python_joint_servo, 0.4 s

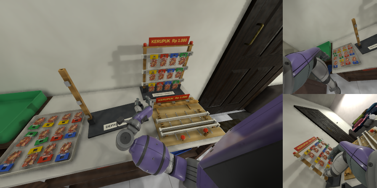R joints 34 13 -34 111 -82 -97 158, 487 -249 923, 92 -39 -1, -39 -91 10, 32, tips 15 23 124, 21 70 125, 5 70 125, -13 71 122. L joints 23 85 55 130 95 -100 37, 356 343 1140, 0 0 -100, -100 0 0, 96, tips 15 12 123, 21 -106 124, 4 -106 125, -13 -107 122. Torso joints 387. Base. Head -32 40. Camera 172 -45 1275, 65 -41 -64, -53 -85 0
right.servo_j([0.588, 0.229, -0.593, 1.940, -1.427, -1.687, 2.753])
right.gripper.move(0.032)
right.move_thumb(0.015, 0.023, 0.124)
right.move_index(0.021, 0.070, 0.125)
right.move_middle(0.005, 0.070, 0.125)
right.move_ring(-0.013, 0.071, 0.122)
left.servo_j([0.396, 1.491, 0.959, 2.272, 1.652, -1.753, 0.648])
left.gripper.move(0.096)
left.move_thumb(0.015, 0.012, 0.123)
left.move_index(0.021, -0.106, 0.124)
left.move_middle(0.004, -0.106, 0.125)
left.move_ring(-0.013, -0.107, 0.122)
torso.move(0.387)
base.move(0.000, 0.000, 0.000)
head.move(-0.562, 0.699)

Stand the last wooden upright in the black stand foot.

right.servo_j([0.511, 0.356, -0.549, 2.037, -1.310, -1.599, 2.650])
right.gripper.move(0.027)
right.move_thumb(0.015, 0.026, 0.124)
right.move_index(0.021, 0.069, 0.125)
right.move_middle(0.005, 0.069, 0.125)
right.move_ring(-0.013, 0.070, 0.122)
